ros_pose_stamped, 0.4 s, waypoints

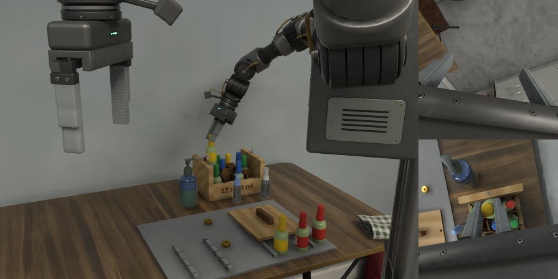R 479 -626 964, 40 30 -87, 60 -80 0, 19. L 368 445 1300, 0 0 -100, 0 100 0, 110. Base. Camera 127 914 1441, 22 -93 -29, -97 -23 0
right_pose: {position: {x: 0.4789, y: -0.6262, z: 0.9638}, orientation: {x: -0.916, y: -0.306, z: -0.245, w: 0.083}}
right_gripper: {position: 0.0185}
left_pose: {position: {x: 0.3678, y: 0.4451, z: 1.2999}, orientation: {x: 0.000, y: 1.000, z: 0.000, w: 0.000}}
left_gripper: {position: 0.1100}
base: {forward: 0.0000, left: 0.0000, turn_left: 0.000}

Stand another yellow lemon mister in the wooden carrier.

right_pose: {position: {x: 0.4788, y: -0.6260, z: 0.9213}, orientation: {x: -0.916, y: -0.306, z: -0.245, w: 0.083}}
right_gripper: {position: 0.0137}
left_pose: {position: {x: 0.3679, y: 0.4452, z: 1.2999}, orientation: {x: 0.000, y: 1.000, z: 0.000, w: 0.000}}
base: {forward: 0.0002, left: 0.0000, turn_left: 0.000}
